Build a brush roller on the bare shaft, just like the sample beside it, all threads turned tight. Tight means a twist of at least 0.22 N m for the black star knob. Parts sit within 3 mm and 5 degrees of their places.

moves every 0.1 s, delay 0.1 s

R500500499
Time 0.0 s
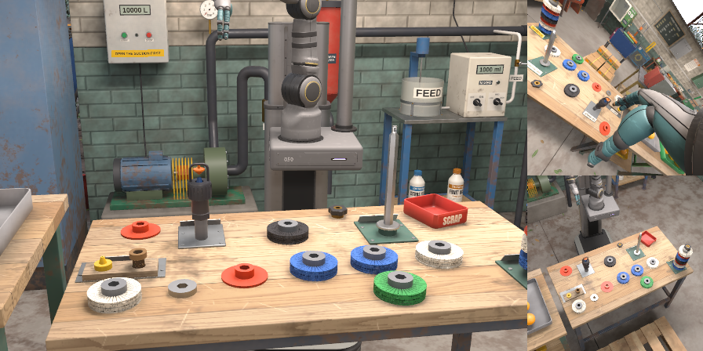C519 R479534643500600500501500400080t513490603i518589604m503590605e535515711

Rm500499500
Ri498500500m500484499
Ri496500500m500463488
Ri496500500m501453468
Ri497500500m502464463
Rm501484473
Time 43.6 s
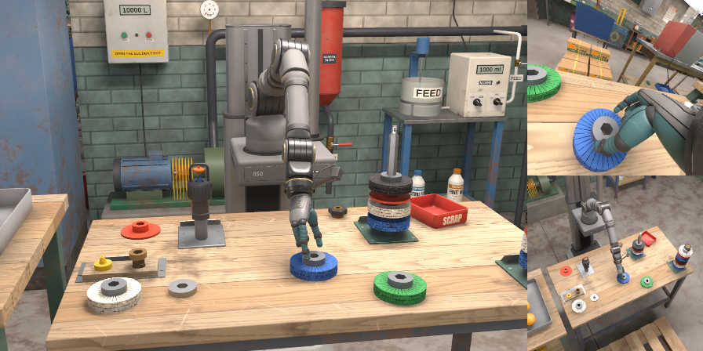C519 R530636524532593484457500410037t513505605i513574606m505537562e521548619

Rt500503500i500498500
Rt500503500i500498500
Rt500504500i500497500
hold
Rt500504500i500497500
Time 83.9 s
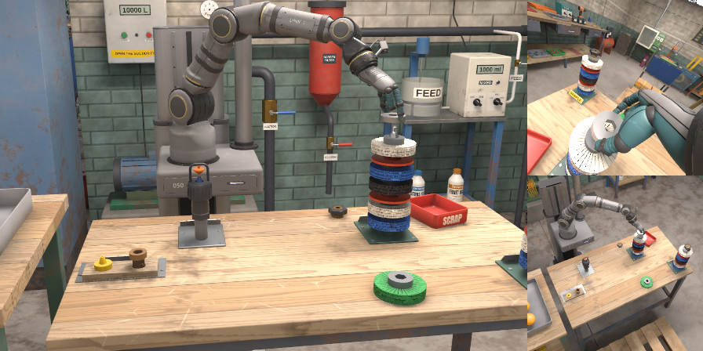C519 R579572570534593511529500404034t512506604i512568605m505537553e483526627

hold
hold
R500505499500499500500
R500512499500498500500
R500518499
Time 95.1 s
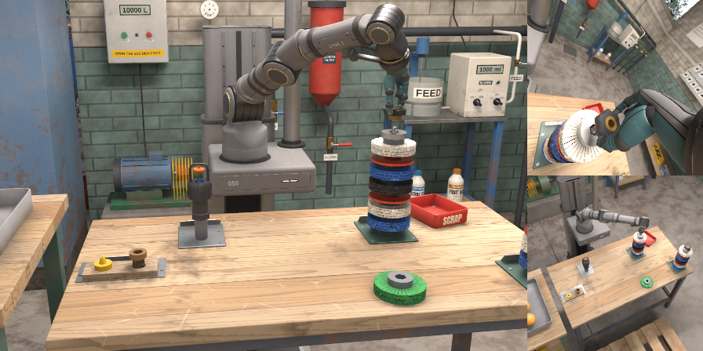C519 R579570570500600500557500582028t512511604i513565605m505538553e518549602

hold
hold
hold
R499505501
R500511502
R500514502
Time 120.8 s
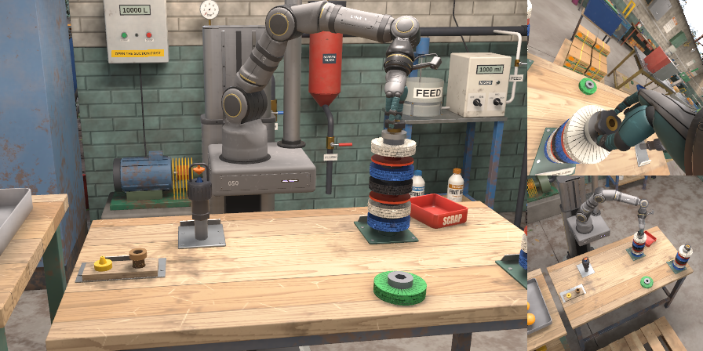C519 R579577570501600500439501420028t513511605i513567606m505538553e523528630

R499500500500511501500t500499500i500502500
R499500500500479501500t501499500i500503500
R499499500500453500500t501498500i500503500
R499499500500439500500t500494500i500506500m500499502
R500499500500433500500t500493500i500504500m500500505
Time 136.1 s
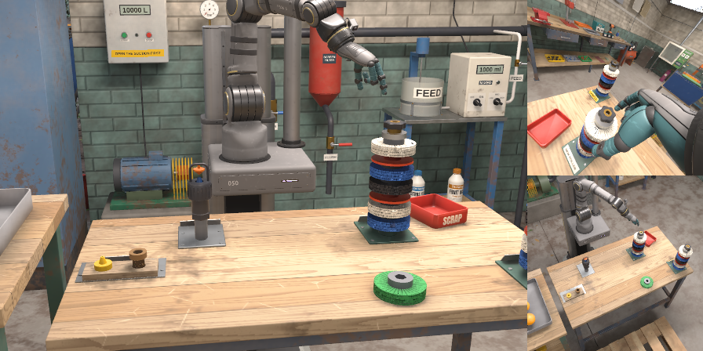C519 R567560583530594518553500415046t513499605i513579606m505537562e491516659

hold
hold
hold
hold
hold
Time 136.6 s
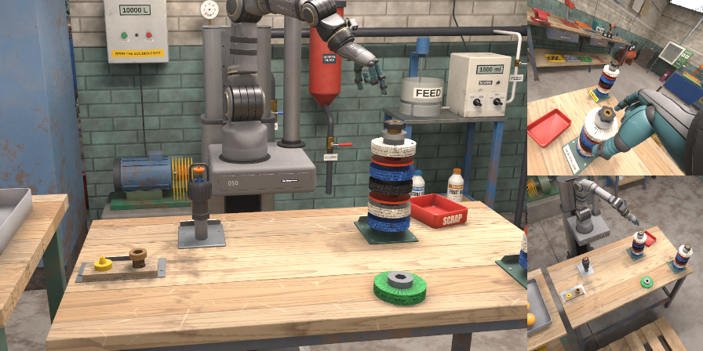C519 R567560583530594518553500415046t513499605i513579606m505537562e491516659

done
